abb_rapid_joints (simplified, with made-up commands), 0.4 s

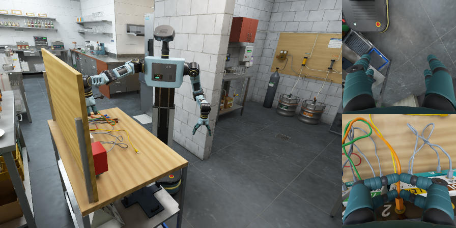R joints 71 35 -45 44 59 -104 -34, 585 -387 1058, -7 8 -99, 83 56 -1, 0, tips 19 -6 109, 19 7 110, -19 8 109, -19 -9 110. L joints -29 14 14 122 19 -95 -94, 271 341 834, 0 0 -100, 0 100 0, 112, tips 19 66 131, 19 -66 131, -19 -66 131, -19 66 131. Torso joints 810. Base. Camera 1600 128 1540, -92 -3 -39, -6 100 5
T_ROB_R: MoveAbsJ [70.6,35.4,-44.7,44.0,59.3,-104.1,-33.7], v10, fine, tool0;
T_ROB_R: g_MoveTo 0.0;
T_ROB_R: Set_thumb [18.6,-6.0,108.5];
T_ROB_R: Set_index [18.6,7.3,109.9];
T_ROB_R: Set_middle [-18.6,8.2,109.2];
T_ROB_R: Set_ring [-18.6,-9.4,109.6];
T_ROB_L: MoveAbsJ [-28.8,14.2,13.7,121.8,18.8,-95.4,-93.8], v10, fine, tool0;
T_ROB_L: g_MoveTo 111.7;
T_ROB_L: Set_thumb [18.6,66.0,131.1];
T_ROB_L: Set_index [18.6,-66.1,131.1];
T_ROB_L: Set_middle [-18.6,-66.1,131.1];
T_ROB_L: Set_ring [-18.6,66.0,131.1];
Set_torso [809.8];
Set_base [0.0,0.0,0.0];

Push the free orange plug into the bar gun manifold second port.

T_ROB_R: MoveAbsJ [76.4,30.5,-46.5,28.9,56.7,-100.5,-41.3], v200, fine, tool0;
T_ROB_R: g_MoveTo 0.1;
T_ROB_R: Set_thumb [18.6,8.0,95.5];
T_ROB_R: Set_index [18.6,-13.6,87.0];
T_ROB_R: Set_middle [-18.6,-12.3,87.7];
T_ROB_R: Set_ring [-18.6,12.1,87.2];
T_ROB_L: MoveAbsJ [-28.2,14.2,13.0,121.8,18.1,-95.9,-93.3], v10, fine, tool0;
T_ROB_L: Set_thumb [18.6,66.1,131.0];
T_ROB_L: Set_ring [-18.6,66.1,131.0];
Set_base [-0.2,0.2,0.0];
